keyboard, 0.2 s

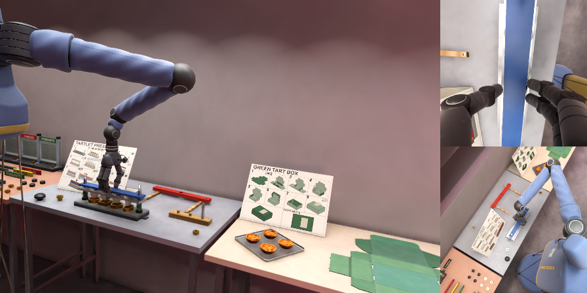R -497 496 1506, 1 100 0, -37 0 -93, 43, tips 0 -32 176, 15 34 178, -15 34 178. Base. Camera 1419, 1 17 99, 100 -7 0

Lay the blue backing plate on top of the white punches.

> d10 r21 w7 z9 thumb 0 -4 0 index 0 2 0 middle 0 2 0
